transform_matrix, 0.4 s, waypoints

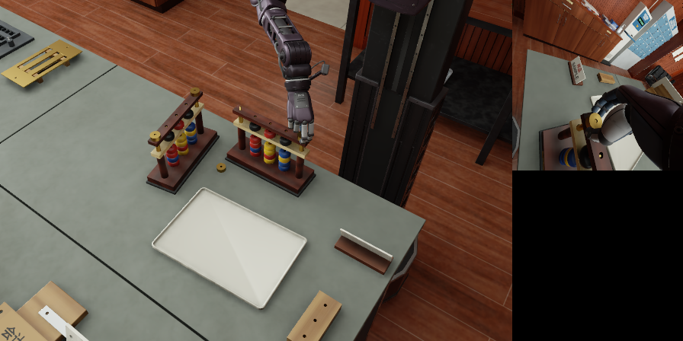R 323 -84 195, 0 -1 -100, 71 71 0, 26, tips 12 21 104, 20 59 105, 4 61 106, -8 34 48, -18 34 44. Base. Camera 1102 362 1061, -52 -41 -75, -60 80 -1
matrix: -0.707 0.707 0.003 0.323 0.707 0.707 -0.009 -0.084 -0.009 -0.004 -1.000 0.195; gripper: 0.026; thumb: 0.012 0.021 0.104; index: 0.020 0.059 0.105; middle: 0.004 0.061 0.106; ring: -0.008 0.034 0.048; little: -0.018 0.034 0.044
base: 0.000 0.000 0.000

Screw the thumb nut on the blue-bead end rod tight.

matrix: -0.999 -0.037 0.002 0.325 -0.037 0.999 -0.009 -0.086 -0.001 -0.009 -1.000 0.195; gripper: 0.027; thumb: 0.012 0.019 0.104; index: 0.020 0.060 0.105; ring: -0.008 0.034 0.051; little: -0.018 0.033 0.046
base: 0.000 0.000 -0.001
